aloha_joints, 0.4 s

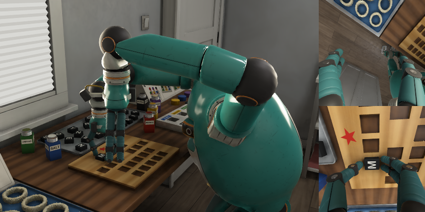R joints 113 34 -73 93 91 -91 -67, 469 34 37, 0 1 -100, -87 49 1, 41, tips 0 -29 145, 12 28 146, -12 29 147. L joints 46 129 -2 105 -50 98 -67, 372 403 258, 0 0 -100, 0 -100 0, 126, tips 0 75 145, 12 -74 147, -12 -74 147. Torso joints 393. Base. Camera 293 1153 606, -2 -95 -32, -100 2 2
[0.802, 2.245, -0.041, 1.831, -0.874, 1.703, -1.163, 1.00, 0.000, 0.075, 0.145, 0.012, -0.074, 0.147, -0.012, -0.074, 0.147, 1.969, 0.596, -1.266, 1.628, 1.596, -1.591, -1.166, 0.32, 0.000, -0.029, 0.145, 0.012, 0.028, 0.146, -0.012, 0.029, 0.147, 0.393, 0.000, 0.000, 0.000]

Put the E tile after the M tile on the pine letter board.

[0.799, 2.245, -0.040, 1.832, -0.873, 1.701, -1.162, 1.00, 0.000, 0.075, 0.145, 0.012, -0.074, 0.147, -0.012, -0.074, 0.147, 2.013, 0.640, -1.244, 1.598, 1.646, -1.630, -1.270, 0.32, 0.000, -0.029, 0.145, 0.012, 0.028, 0.146, -0.012, 0.029, 0.147, 0.393, 0.000, 0.000, 0.000]
